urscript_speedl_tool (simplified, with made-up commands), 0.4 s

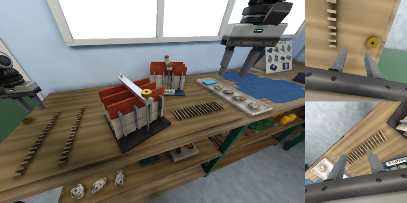R 250 110 313, 0 100 0, -99 0 15, 50. L -542 296 364, 0 100 0, -97 0 -23, 42. Base. Head 10 36. Camera 1214, 0 58 81, 100 0 0

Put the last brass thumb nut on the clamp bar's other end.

right: speedl(in_tool([0.002, -0.003, 0.000, 0.00, 0.00, 0.00]), a=5)
right: rq_move(139)
left: speedl(in_tool([-0.003, -0.004, 0.001, 0.00, 0.00, 0.00]), a=5)
left: rq_move(158)
set_base([0.000, 0.000, 0.165])
set_head([0.00, 0.00])
